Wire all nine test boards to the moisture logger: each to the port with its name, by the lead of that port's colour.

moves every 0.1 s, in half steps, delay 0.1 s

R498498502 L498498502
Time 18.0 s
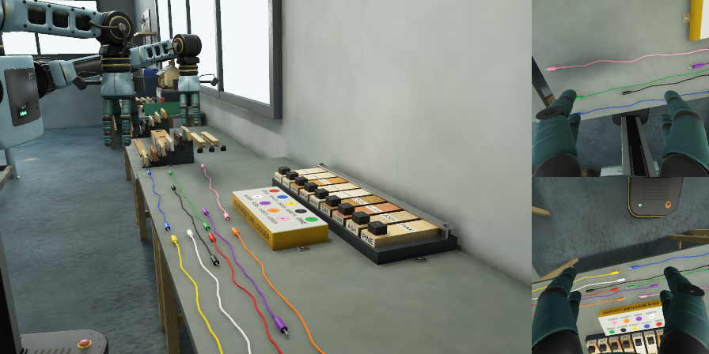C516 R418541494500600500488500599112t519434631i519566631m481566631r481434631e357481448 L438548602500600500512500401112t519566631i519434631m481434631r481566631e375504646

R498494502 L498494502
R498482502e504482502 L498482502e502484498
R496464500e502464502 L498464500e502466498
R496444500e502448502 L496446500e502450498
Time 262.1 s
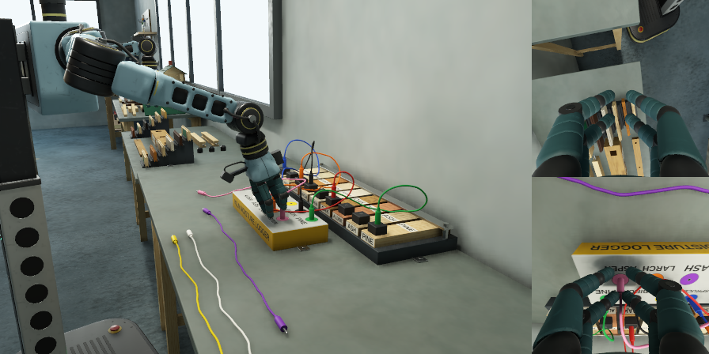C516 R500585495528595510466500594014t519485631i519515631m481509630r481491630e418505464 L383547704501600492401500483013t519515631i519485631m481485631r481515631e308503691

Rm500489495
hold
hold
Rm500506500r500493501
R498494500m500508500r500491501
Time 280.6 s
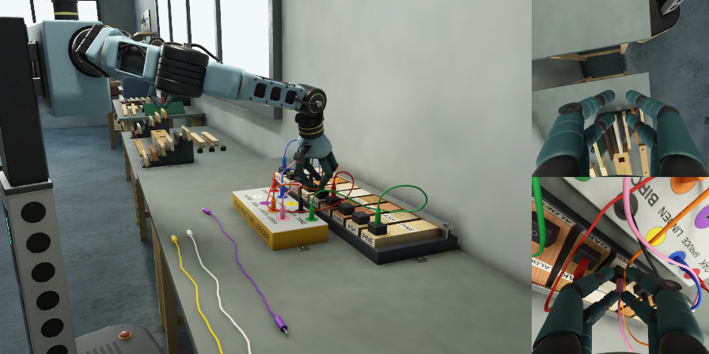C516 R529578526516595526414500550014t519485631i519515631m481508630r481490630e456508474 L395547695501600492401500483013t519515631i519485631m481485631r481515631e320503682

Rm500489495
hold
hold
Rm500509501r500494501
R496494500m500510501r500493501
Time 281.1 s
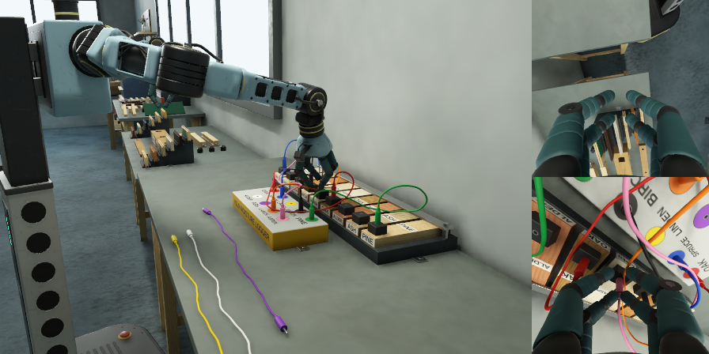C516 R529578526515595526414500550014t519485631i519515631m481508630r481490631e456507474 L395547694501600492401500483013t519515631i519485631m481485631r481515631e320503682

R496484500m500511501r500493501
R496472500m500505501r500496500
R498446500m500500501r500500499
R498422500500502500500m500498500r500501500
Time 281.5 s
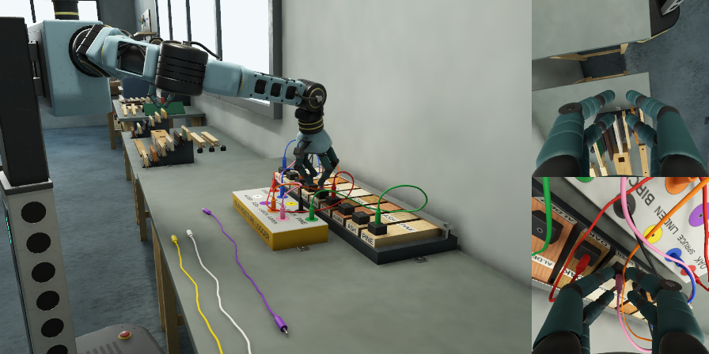C516 R528575526515595526414500550014t519485631i519515631m481517631r481483631e455507474 L394547695501600492401500483013t519515631i519485631m481485631r481515631e320503681

R496402502496510504500
R489396505487520509500r500501500
R474400516481534514500
R457410528476544520500
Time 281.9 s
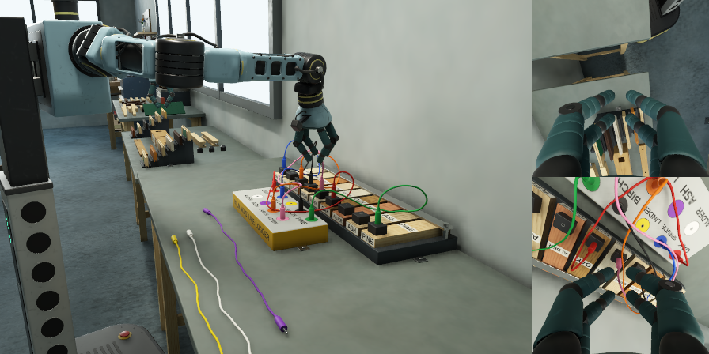C516 R528559527514597521417500556014t519485631i519515631m481516631r481484631e455504473 L394547694501600492401500483013t519515631i519485631m481485631r481515631e320503682

R440426539474552524500
R432440544473554528500e536498548
R427456547475554530500e535500552
R427466547477554532500e535502556
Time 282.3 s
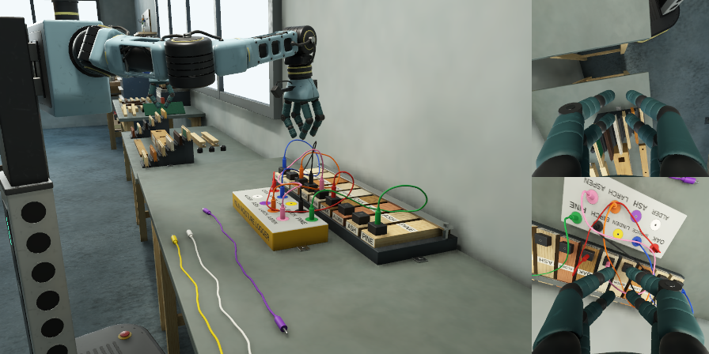C516 R518547533505600504438500578014t519485631i519515631m481516631r481485631e459503478 L394547695501600492401500483013t519515631i519485631m481485631r481515631e320503682

R427476547481554534500e531510555
R427480547482554537500e527510553
R429484546486554537500e524502546
R431488546488554539500e519492538
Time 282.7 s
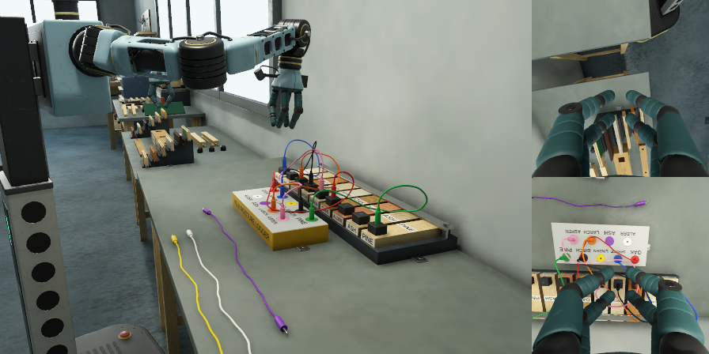C516 R506542541485599494465500594014t519485631i519515631m481516631r481485631e464504486 L394547695501600492401500483013t519515631i519485631m481485631r481515631e320503681

R436490544492554539500e513492529
R436492542496554540500e508498519
R438496540498554540500e503502508
R438498538502554538500e498512498
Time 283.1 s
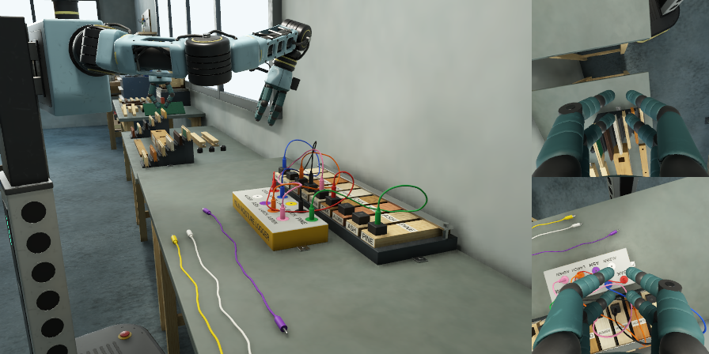C516 R494541549462593499496500600014t519485631i519515631m481516631r481485631e466503491 L394547695501600491401500483013t519515631i519485631m481485631r481515631e319502681

R438498538504554539500e493512487
R436500538508554539500
R436502538512556539500
R434504536515556538500
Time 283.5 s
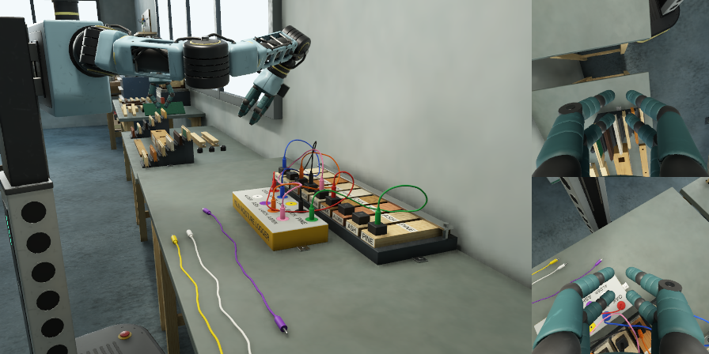C516 R484540556445582516528500596014t519485631i519515631m481516631r481485631e465504489 L394547695501600491401500483013t519515631i519485631m481485631r481515631e319503681

R434506536517556536500
R432510536521554534500
R430516536523554534500
R429522533525554533500
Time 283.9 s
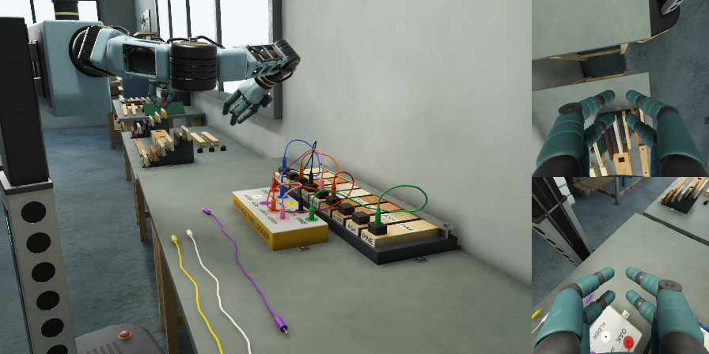C516 R472541563439568542557499582014t519485631i519515631m481516631r481485631e460505480 L394547695501600491401500483013t519515631i519485631m481485631r481515631e320503681

R431532530525552529500
R439542526524548522500
R456548518520540518500
R473546509517532514500
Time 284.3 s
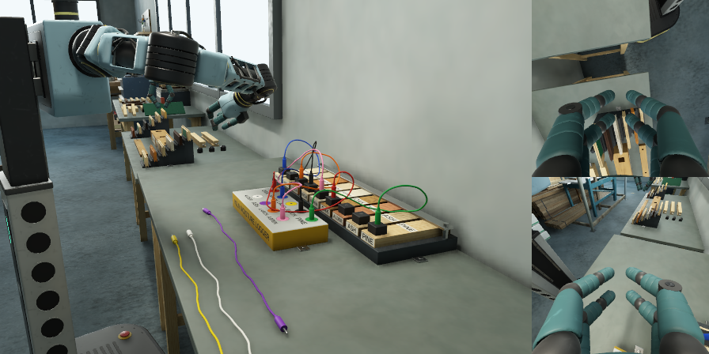C516 R461546569446551567578500563014t519485631i519515631m481516631r481485631e452502469 L394547694501600491401500483013t519515631i519485631m481485631r481515631e320503681

R488532503
hold
hold
R498502498
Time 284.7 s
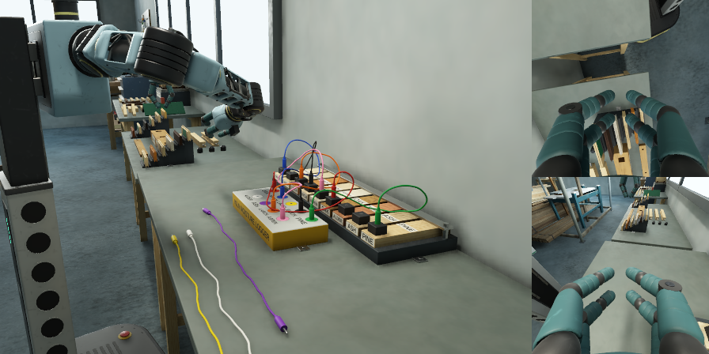C516 R460551570452544576584500554014t519485631i519515631m481516631r481485631e449501467 L394547695501600491401500483013t519515631i519485631m481485631r481515631e320503682

hold
hold
hold
R498498500
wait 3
Re502502502
Re502502502
Re502502502
Re502502502
Re502502502
Re502502502
Re500502502
Re500502502
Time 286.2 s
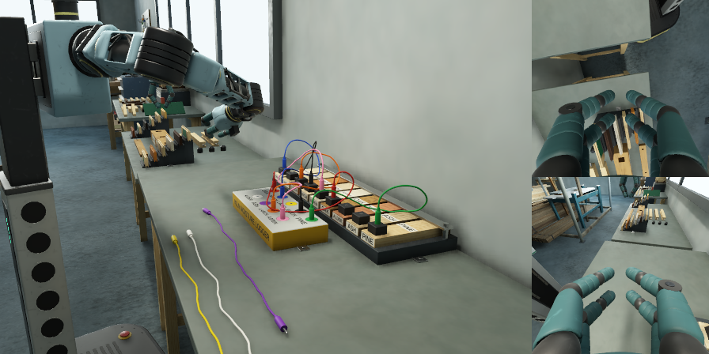C516 R459551570452544575584500554014t519485631i519515631m481516631r481485631e449501467 L394547695501600492401500483013t519515631i519485631m481485631r481515631e320503682

Re500502502
Re500502502
Re500502502
Re500502502
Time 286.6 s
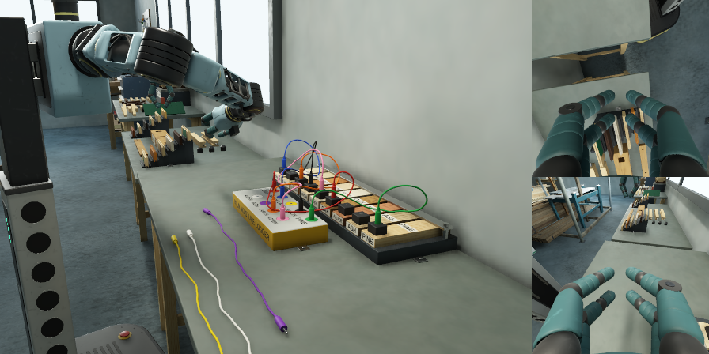C516 R459551570452544575584500554014t519485631i519515631m481516631r481485631e449501467 L394547695501600492401500483013t519515631i519485631m481485631r481515631e320503682

Re500502502
Re500502502
Re500502502
Re500502502
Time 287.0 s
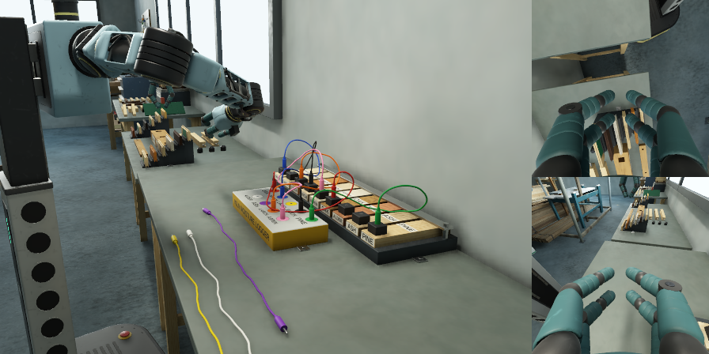C516 R459551570452544575584500554014t519485631i519515631m481516631r481485631e449501467 L394547695501600492401500483013t519515631i519485631m481485631r481515631e320503682

Re500502502
Re500502502
Re500502502
hold
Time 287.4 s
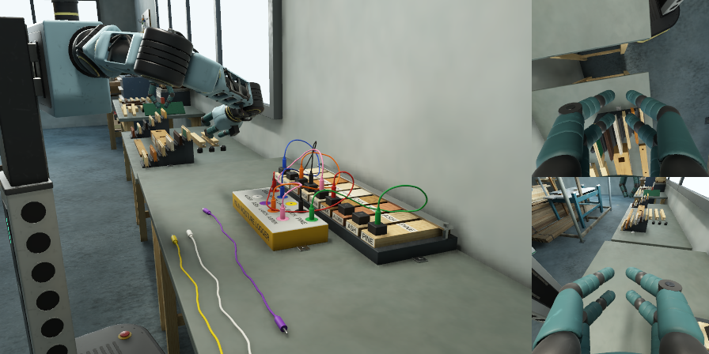C516 R459551570452544575584500554014t519485631i519515631m481516631r481485631e449501467 L394547695501600492401500483013t519515631i519485631m481485631r481515631e320503682

hold
hold
R496500500502498500500
R492502501502496500500
R488504503504492500500
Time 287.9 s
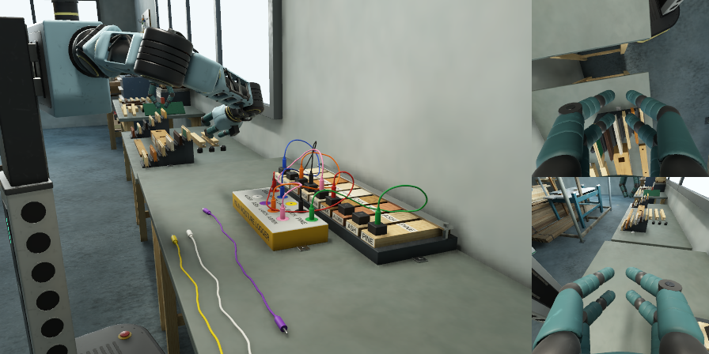C516 R459551570451544575584500554014t519485631i519515631m481516631r481485631e449501467 L394547695501600492401500483013t519515631i519485631m481485631r481515631e320503682

R484508502504488500500
R482510502506484503500e507534511 Le502500498
R480512500510484503500e503544510
R480514498512484503500e497554508
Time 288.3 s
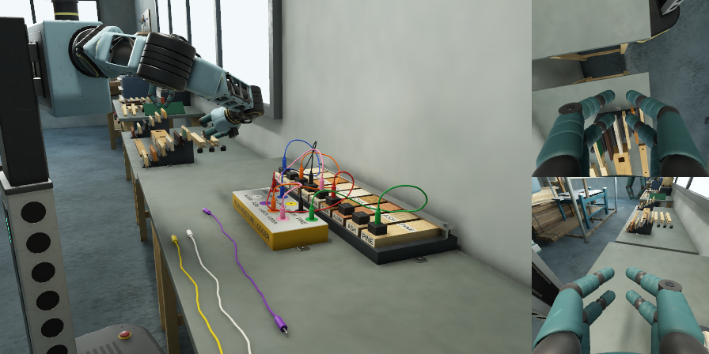C516 R457553571446542573580499559014t519485631i519515631m481516631r481485631e450504468 L394547695501600492401500483013t519515631i519485631m481485631r481515631e320503682

R485516491514486505500e488558503
R490518481514490505500e478562498
R495524467514494505500e467560491
R500528454511500507500e455558484
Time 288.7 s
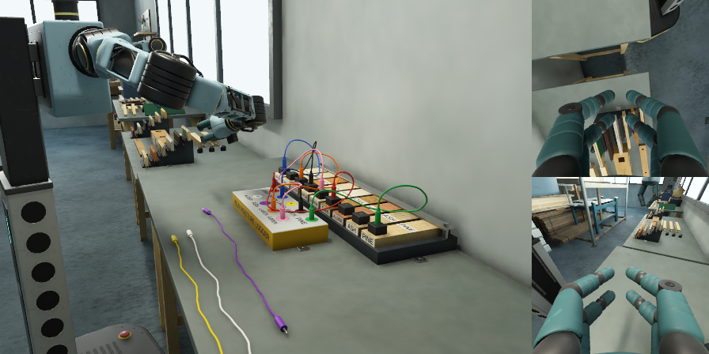C516 R454555570439535571575496566014t519485631i519515631m481516631r481485631e449513469 L394547695501600491401500483013t519515631i519485631m481485631r481515631e320503682

R506532438509504507500e446552479
R509536425506510505500e436544474
R512538411502512504500e431534469
R511538403498514504500e431522469
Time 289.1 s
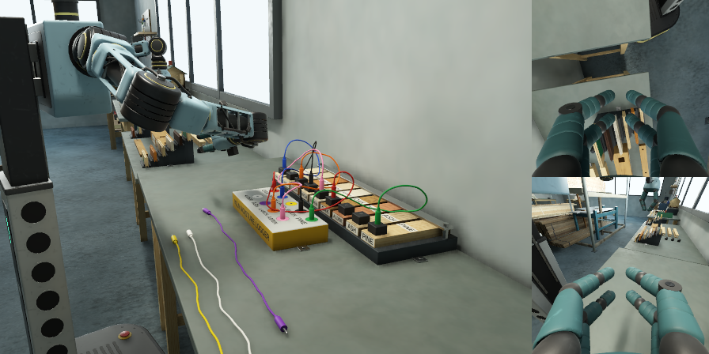C516 R455560561439528574576495565014t519485631i519515631m481516631r481485631e440522465 L394547695501600491401500483013t519515631i519485631m481485631r481515631e320503682

R509536400494514503500e435510470
R505530404492514501500e440500472
R502524416492512499500e450494477
R498516432492508499500e463490482
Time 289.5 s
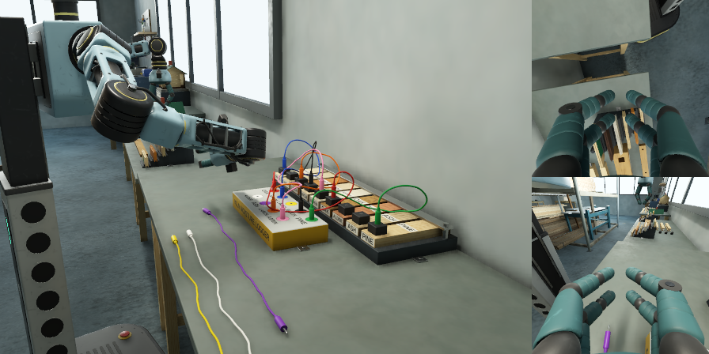C516 R458567544446529579582498557014t519485631i519515631m481516631r481485631e428525460 L394547694501600491401500483013t519515631i519485631m481485631r481515631e320503682

R499510452494506499500e477490488
R498506474e491492493
R499502490e498498498
hold
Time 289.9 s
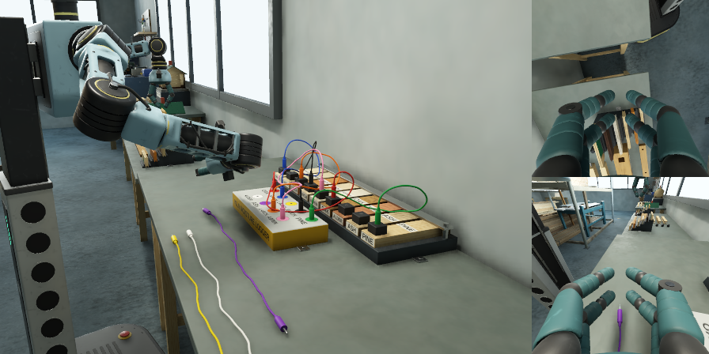C516 R458569534450532580585499553014t519485631i519515631m481516631r481485631e422523457 L394547694501600491401500483013t519515631i519485631m481485631r481515631e320503682

hold
hold
hold
R498516500e501516508
R496534500e497530514
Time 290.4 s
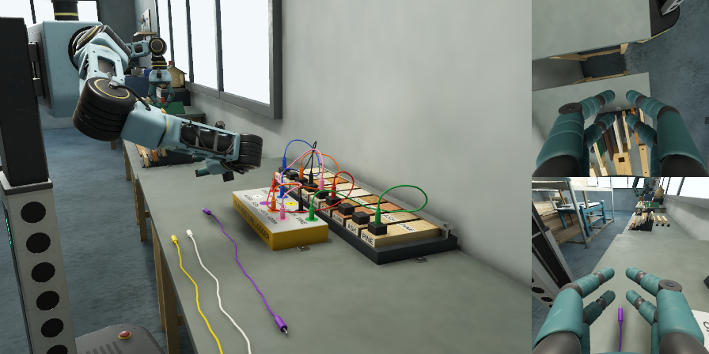C516 R458569534449533580584500554014t519485631i519515631m481516631r481485631e422523457 L394547695501600492401500483013t519515631i519485631m481485631r481515631e320503682

R496556500500500502500e500536518
R496570500
R498574500498500500500
R498568500
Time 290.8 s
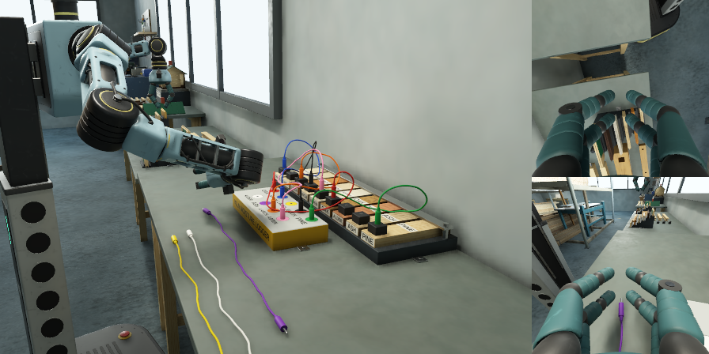C516 R457579534449532580584500554014t519485631i519515631m481516631r481485631e423528460 L394547695501600492401500483013t519515631i519485631m481485631r481515631e320503682

R498552500
R498536498
R498520498
R498510498
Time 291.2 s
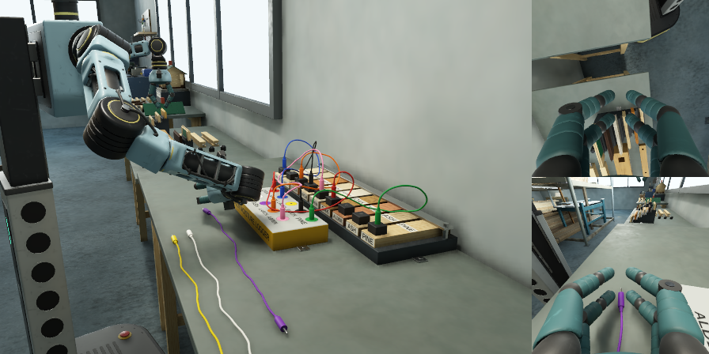C516 R457588534449532580584500554014t519485631i519515631m481516631r481485631e424533463 L394547695501600492401500483013t519515631i519485631m481485631r481515631e320503682

R500504500
R500502500
hold
hold
hold
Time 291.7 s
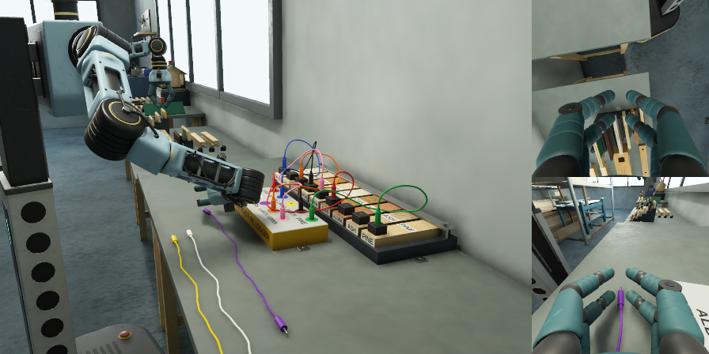C516 R458589534449533580584500554014t519485631i519515631m481516631r481485631e424534463 L394547695501600492401500483013t519515631i519485631m481485631r481515631e320503682

R498504500
R500510500
R500522500
R500530500
R498534500
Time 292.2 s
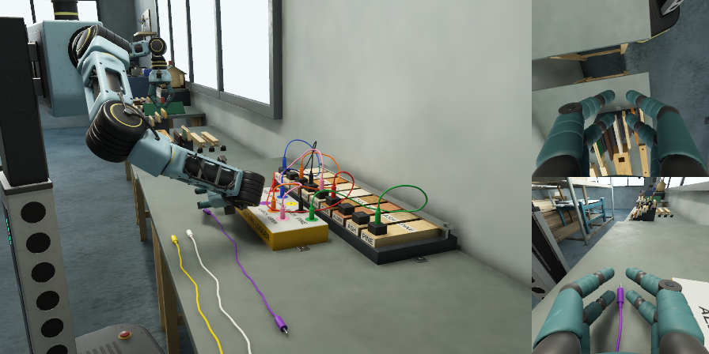C516 R458591534449533580584500554014t519485631i519515631m481516631r481485631e424535464 L394547695501600492401500483013t519515631i519485631m481485631r481515631e320503682

R498532500
R498526498
R498518498
R498510498500502500500
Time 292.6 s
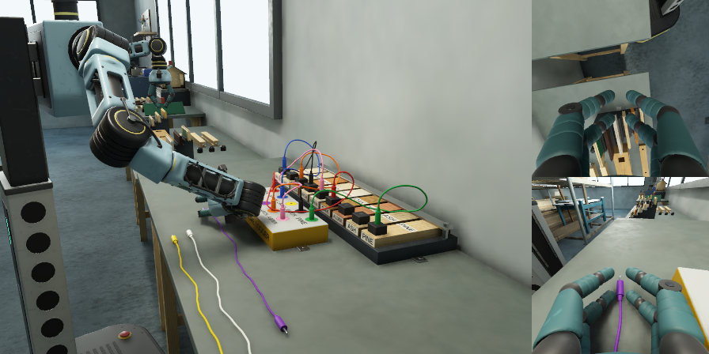C516 R458597534449533580584500554014t519485631i519515631m481516631r481485631e425538467 L394547695501600492401500483013t519515631i519485631m481485631r481515631e320503682

hold
R498502500
hold
hold
Rm500493500r500509499
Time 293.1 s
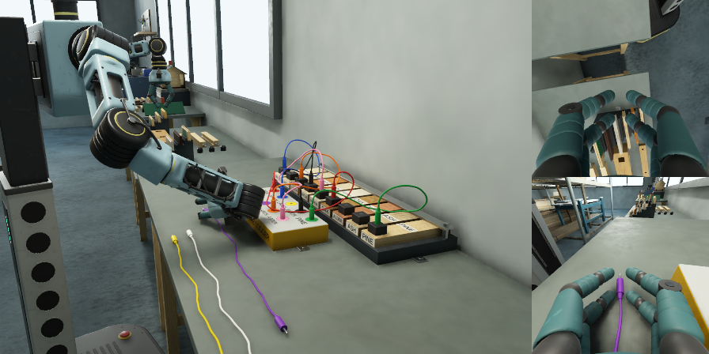C516 R458597534450532580585500553014t519485631i519515631m481515631r481485631e425539467 L394547695501600492401500483013t519515631i519485631m481485631r481515631e320503682

Rm500481494r500519494
hold
hold
Rm499487494r500511495
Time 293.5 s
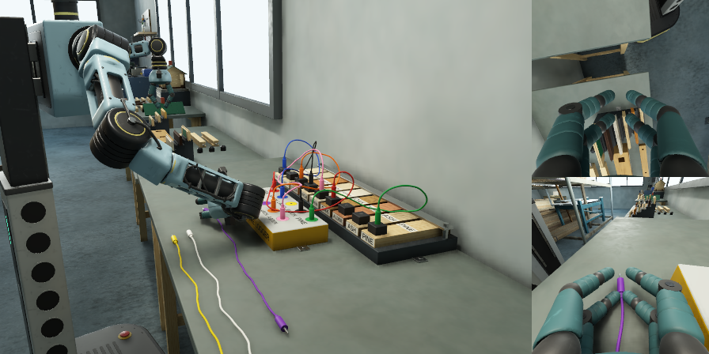C516 R458597534450532580585500553014t519485631i519515631m481510631r481492630e425539467 L394547695501600491401500483013t519515631i519485631m481485631r481515631e320503682

Rm499488494
Rm499488494
Rm499488495
Rm499488495
Rm498488495
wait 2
R498494498
R498482498
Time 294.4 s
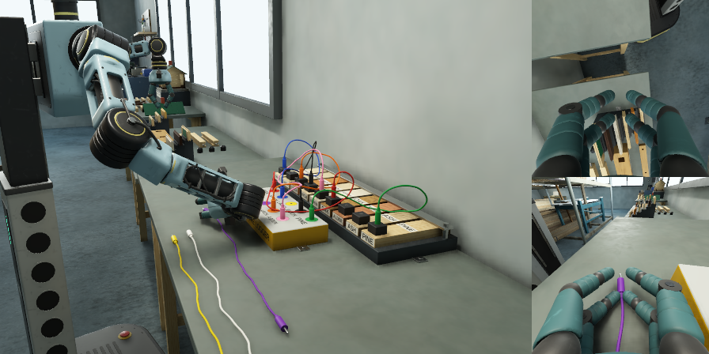C516 R458597534450532580585500553014t519485631i519515631m481510631r481493630e425539467 L394547695501600492401500483013t519515631i519485631m481485631r481515631e320503682

R498462500498498500500
R498444500496494498500e506462474
R498432502491482493500e523448474
R498428504483470486500
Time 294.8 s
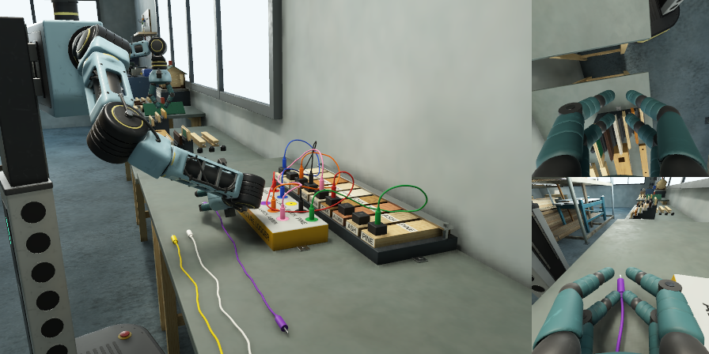C516 R458591534448534579584501555014t519485631i519515631m481510631r481493630e425535465 L394547694501600492401500483013t519515631i519485631m481485631r481515631e320503682

R497426506478460480500
R497426506474454475500
R497428506475450471500
R500430504475448469500
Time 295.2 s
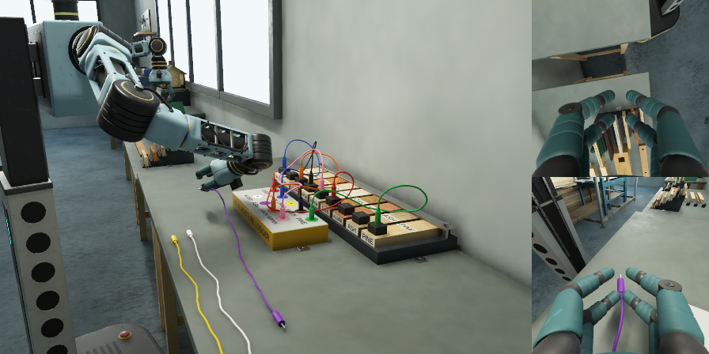C516 R457579535438551559569500573014t519485631i519515631m481510631r481493630e432524462 L394547695501600492401500483013t519515631i519485631m481485631r481515631e320503682

R500434502477448468500
R502438498479450466500
R502440498483450464500
R504442496485450464500
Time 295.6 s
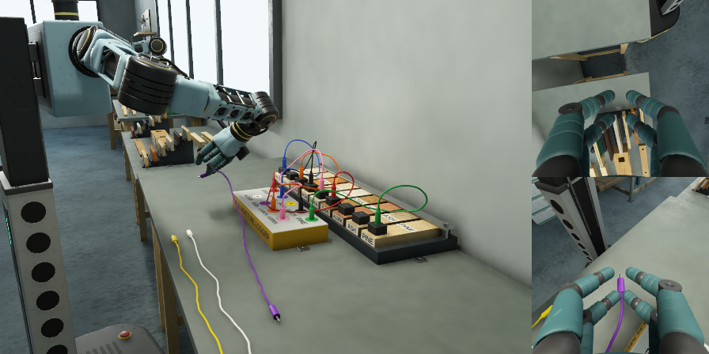C516 R458568535436570531544500590014t519485631i519515631m481510631r481493630e441513463 L394547695501600492401500483013t519515631i519485631m481485631r481515631e320503682

R507444495489448463500
R511448491491448463500
R515452489496448461500
R519456486498450462500
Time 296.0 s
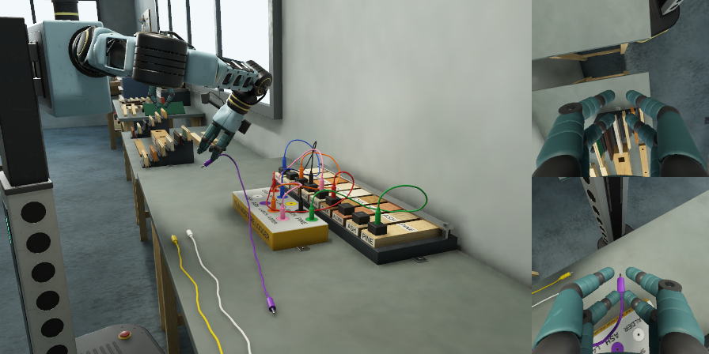C516 R460559533448585507514500599014t519485631i519515631m481510631r481493630e447502465 L394547695501600492401500483013t519515631i519485631m481485631r481515631e320503682

R528460485502450460500
R532466481504450460500
R538476479506450460500e487532491
R544484478508450461500
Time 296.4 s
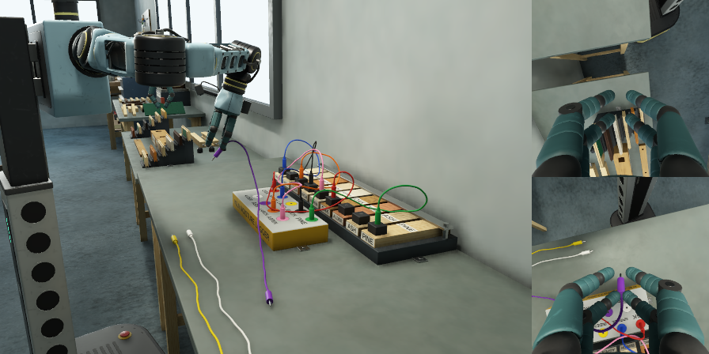C516 R465553531469595495484500599014t519485631i519515631m481510631r481493630e447502465 L394547695501600491401500483013t519515631i519485631m481485631r481515631e320503682

R548494476512450463500
R553502475516448463500
R555510475518448463500e453562484
R557516473520450464500e445556483
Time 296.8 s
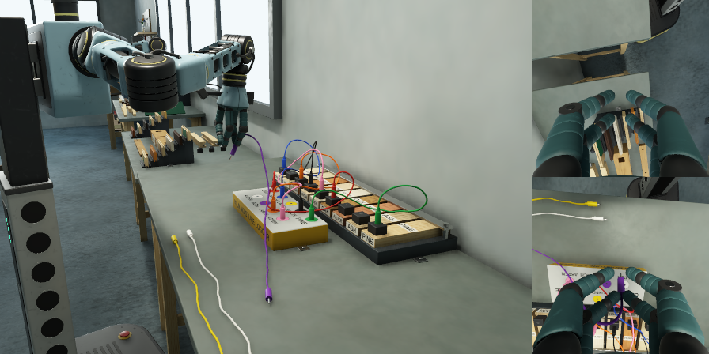C516 R475552527492600497455499589014t519485631i519515631m481510631r481493630e443512464 L394547695501600491401500483013t519515631i519485631m481485631r481515631e320503682

R559522473523450466500
R559530473525450468500
R557544475527448470500
R550558477529450471500
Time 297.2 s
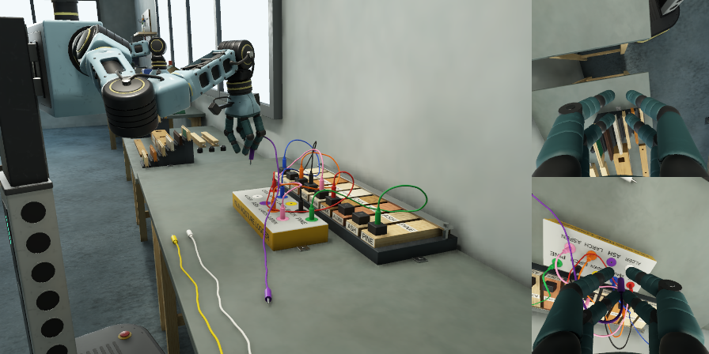C516 R485556523510599512430499572014t519485631i519515631m481510631r481493630e433523461 L394547695501600491401500483013t519515631i519485631m481485631r481515631e320503682

R538572481526458476500
R521580486522468482500
R509578493513480489500
R502570496
